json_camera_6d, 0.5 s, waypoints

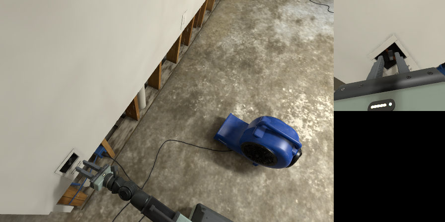R -402 262 890, -90 -35 25, 40 -46 79, 33. Camera 1585, 6 -49 -87
{"arm": {"position": [-0.402, 0.262, 0.890], "rotation": [0.157, -0.817, -0.555, 0.399, -0.461, 0.792], "gripper": 0.033}}

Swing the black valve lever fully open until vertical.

{"arm": {"position": [-0.403, 0.265, 0.898], "rotation": [0.157, -0.817, -0.554, 0.400, -0.461, 0.792], "gripper": 0.033}}
